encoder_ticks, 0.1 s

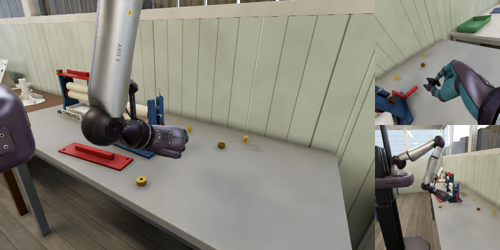R joints 6 68 -7 132 2 -78 71, 465 -67 124, 66 38 -64, 50 -87 0, 13, tips 15 28 124, 15 66 125, 7 45 63, -10 42 56, -22 42 51. Torso joints 828. Base. Camera 53 -357 397, 79 47 -40, 52 -85 2
2118,2823,1969,3546,2067,1156,2858,13,15,28,124,15,66,125,7,45,63,-10,42,56,-22,42,51,828,0,0,2048

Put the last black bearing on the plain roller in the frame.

2029,2680,2076,3587,2318,1254,2805,0,16,46,118,18,47,119,7,45,63,-10,41,57,-22,42,51,828,0,0,2048
